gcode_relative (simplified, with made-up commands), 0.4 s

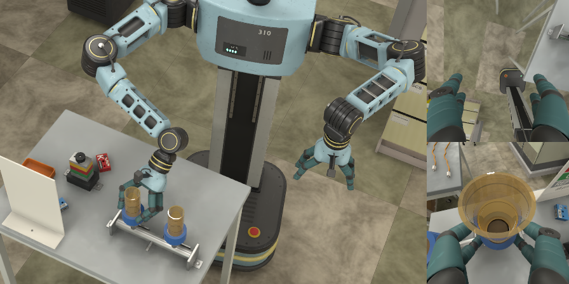R 610 -210 121, 61 -32 -72, -47 -88 -1, 46, tips 19 -31 131, 19 32 131, -19 32 131, -19 -32 131. L 523 252 324, 0 0 -100, 0 -100 0, 112, tips 19 66 131, 19 -66 131, -19 -66 131, -19 66 131. Base. Camera 1598 90 1720, -62 -7 -78, -19 98 7

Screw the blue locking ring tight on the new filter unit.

T1 G91 G1 X5.6 Y-1.7 Z-1.6 A0.2 B0.2 C-21.3 S46.2
T1 M100 (thumb) 0.5 -12.1 2.5
T1 M100 (index) 0.0 18.4 4.0
T1 M100 (middle) 0.0 19.4 3.8
T1 M100 (ring) 0.0 -18.1 3.6
T2 G91 G1 X-0.3 Y1.1 Z-0.1
